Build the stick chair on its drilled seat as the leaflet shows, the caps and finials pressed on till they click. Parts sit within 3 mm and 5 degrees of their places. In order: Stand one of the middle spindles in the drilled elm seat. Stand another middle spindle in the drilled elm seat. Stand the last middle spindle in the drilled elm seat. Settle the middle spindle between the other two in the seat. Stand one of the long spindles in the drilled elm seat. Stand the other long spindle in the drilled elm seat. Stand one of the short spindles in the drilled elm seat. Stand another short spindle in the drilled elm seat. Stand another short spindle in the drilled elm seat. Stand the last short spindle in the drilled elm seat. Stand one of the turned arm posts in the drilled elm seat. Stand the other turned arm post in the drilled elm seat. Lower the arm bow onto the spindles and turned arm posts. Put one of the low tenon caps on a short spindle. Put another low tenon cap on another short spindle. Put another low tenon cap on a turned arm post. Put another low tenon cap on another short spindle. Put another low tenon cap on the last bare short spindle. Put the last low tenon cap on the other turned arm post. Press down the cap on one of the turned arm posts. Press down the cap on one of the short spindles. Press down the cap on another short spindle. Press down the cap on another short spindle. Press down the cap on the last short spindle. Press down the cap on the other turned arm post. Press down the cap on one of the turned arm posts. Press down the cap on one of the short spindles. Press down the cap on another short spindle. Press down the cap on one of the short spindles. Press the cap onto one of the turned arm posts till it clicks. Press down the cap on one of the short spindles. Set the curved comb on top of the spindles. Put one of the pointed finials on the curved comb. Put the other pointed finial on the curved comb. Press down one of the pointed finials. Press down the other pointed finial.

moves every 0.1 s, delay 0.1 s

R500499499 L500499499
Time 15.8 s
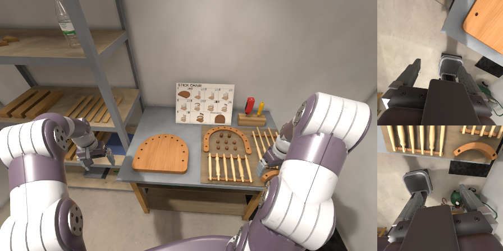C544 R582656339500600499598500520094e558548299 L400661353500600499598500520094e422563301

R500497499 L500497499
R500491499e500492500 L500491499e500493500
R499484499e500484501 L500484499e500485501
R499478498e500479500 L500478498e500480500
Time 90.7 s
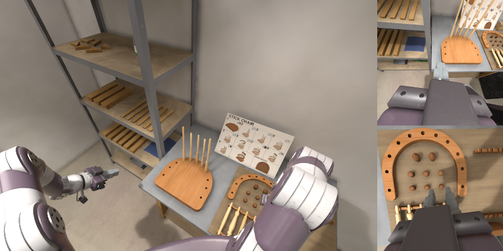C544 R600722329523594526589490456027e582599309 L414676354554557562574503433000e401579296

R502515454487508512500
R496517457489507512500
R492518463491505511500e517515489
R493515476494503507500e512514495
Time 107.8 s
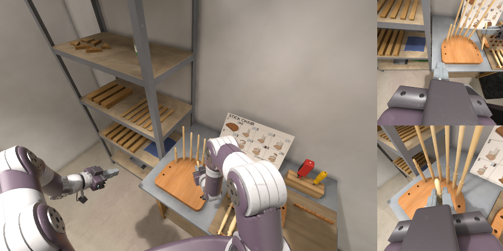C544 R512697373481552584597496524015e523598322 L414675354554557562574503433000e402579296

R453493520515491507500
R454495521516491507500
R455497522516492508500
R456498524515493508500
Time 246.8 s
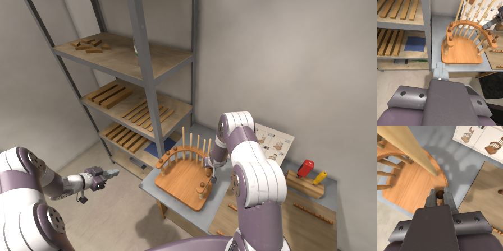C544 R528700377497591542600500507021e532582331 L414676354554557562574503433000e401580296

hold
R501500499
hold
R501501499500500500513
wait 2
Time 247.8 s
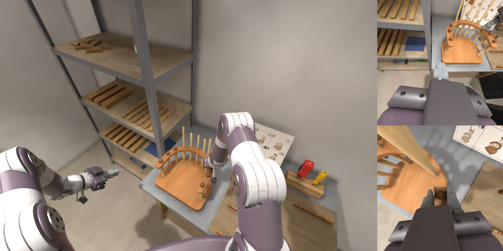C544 R528700377497591542600500507034e532582331 L414676354554557562574503433000e401580296

R501481499
R501481500
R501489499
hold
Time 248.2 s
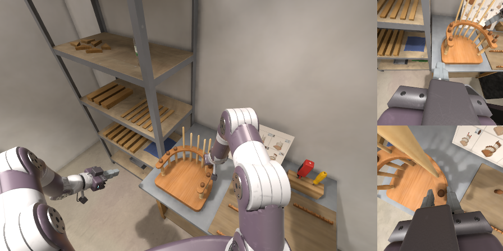C544 R528693378497590543600500507034e532576328 L414676354554557562574503433000e401580296

hold
R500501502500500500466
R500502504
R500503503
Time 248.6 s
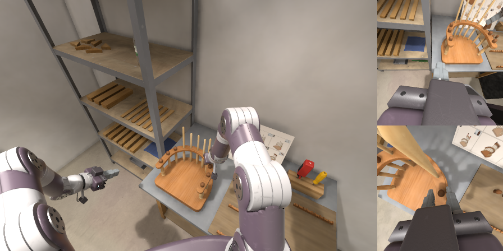C544 R528692378497591542600500507032e532576328 L414676354554557562574503433000e401580296

R500505500
R501509499
R501513498
R501512498
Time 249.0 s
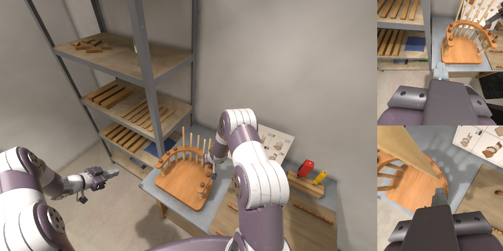C544 R528695379497591542600500507000e532578330 L414676354554557562574503433000e401580296

R501514495
R501514496
hold
hold
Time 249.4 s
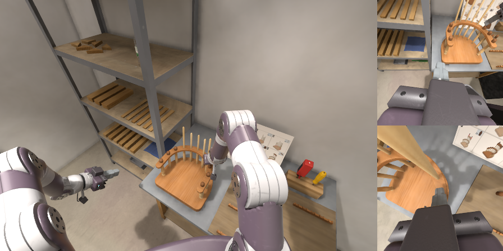C544 R528696381497590544600500507000e532580332 L415676355554557562574503433000e402580298

hold
hold
R502516496
R502518496
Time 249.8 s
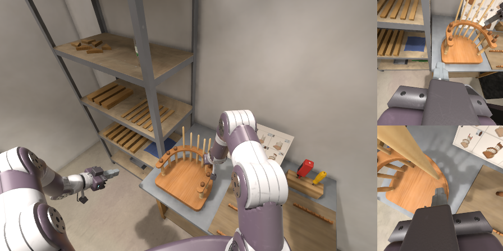C544 R528696381497590544600500507000e532580332 L415676355554557562574503433000e402580298

R502519495
R502521495
hold
hold
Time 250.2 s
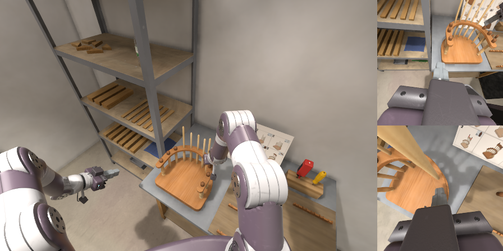C544 R528696381497589545600500507000e533580332 L415676355554557562574503433000e402580298

R502516496
R502511497
R502504499
R502497498498502500500
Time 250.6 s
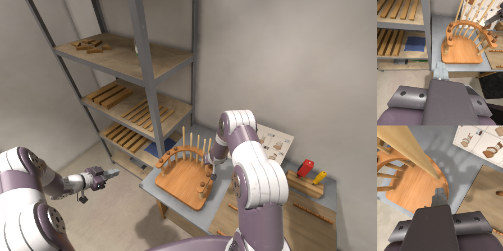C544 R528696380497590544600500507000e532579331 L415676355554557562574503433000e402580298

R501494494499508500500
R500493490500512500500
R500495488500511500500
R501497490500509500500
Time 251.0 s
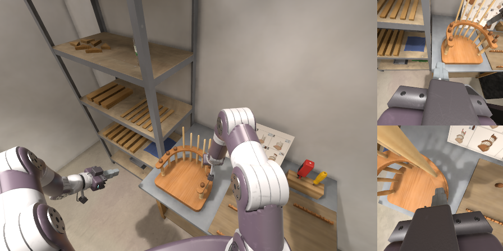C544 R528694376502591542600500494000e530576328 L414676354554557562574503433000e401579296

hold
R501500499
hold
hold
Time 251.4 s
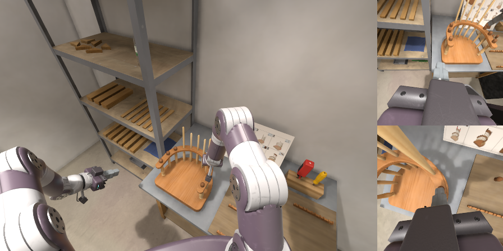C544 R528694375505591542599500489000e528576328 L414676354554557562574503433000e401580296

hold
hold
R501500498500501500500
R501500498
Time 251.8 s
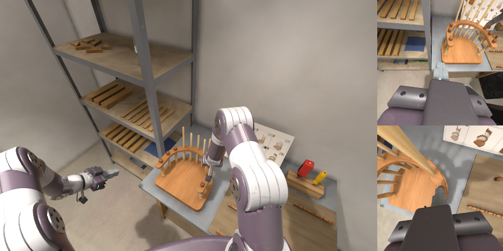C544 R528693375505591542599500488000e528575328 L414676354554557562574503433000e401579296

hold
hold
R500499499500500500534
hold
hold
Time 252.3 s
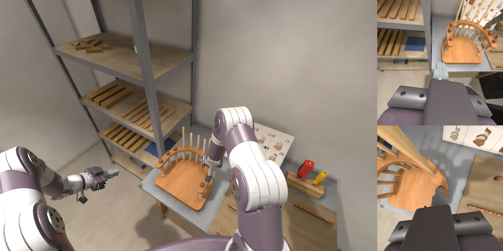C544 R528694374505591542599500488006e528575328 L414676354554557562574503433000e401580296

R501500499
R501502499
R501507499
R501511499
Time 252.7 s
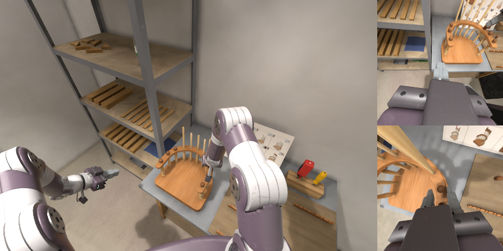C544 R528694374505591542599500488034e528576328 L414676354554557562574503433000e401580296

R501514499
R501513499
R501509499
R500504499
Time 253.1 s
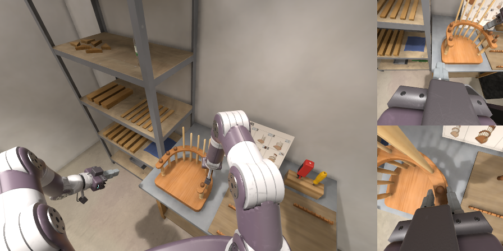C544 R528700374506591542599500488034e528581330 L414676354554557562574503433000e401580296

hold
hold
hold
R501500499500500500466
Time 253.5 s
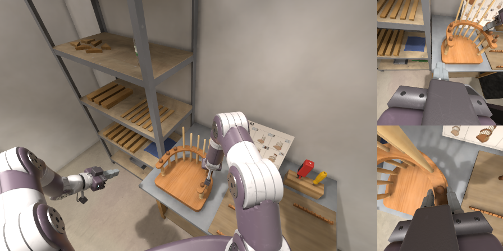C544 R528701374505591542599500488034e528582331 L414676354554557562574503433000e401580296

hold
hold
hold
R501500499502500500500
R501500499504500500500
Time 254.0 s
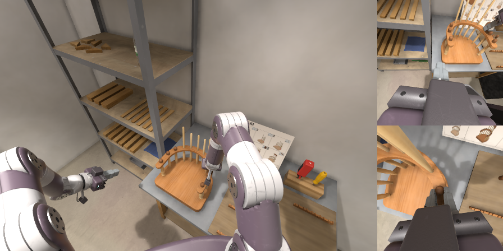C544 R528701374506591542599500488021e528582331 L414676354554557562574503433000e401580296

R501501500506500499500
R501501500508500499500
R501502500509500499500
R501503500509500499500e495510505 Le500501500
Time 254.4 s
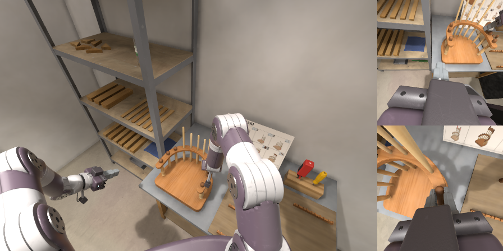C544 R528701375506587550599500488021e527584331 L414676354554557562574503433000e401580296

R501504500508500499500
R501505500508499499500
R501506499507499499500
R501507499506500499500
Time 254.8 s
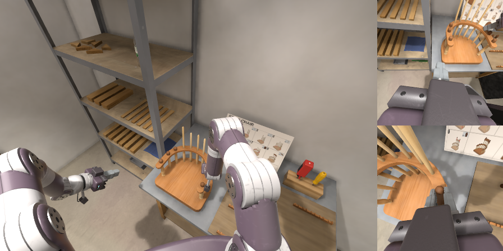C544 R528701375507579561599500488021e526588332 L414677355554557562574503433000e402581297

R501507499504500499500
hold
hold
R502507500496500501500
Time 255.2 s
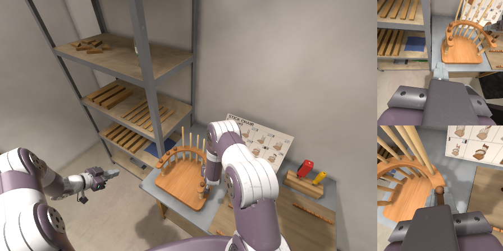C544 R528701376508573568599500488021e524590332 L414677355554557562574503433000e402581297

R502506499493500501500
R502505499490500501500
R502503499489500501500
R502501498490500501500
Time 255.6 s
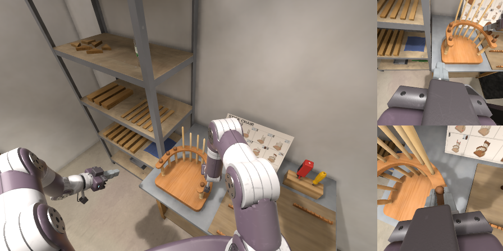C544 R528701376507579561599500488021e526588332 L414677355554557562574503433000e402581297

R501499498490501501500
R501497498490501501500
R501495499491500501500
R501491499494500501500
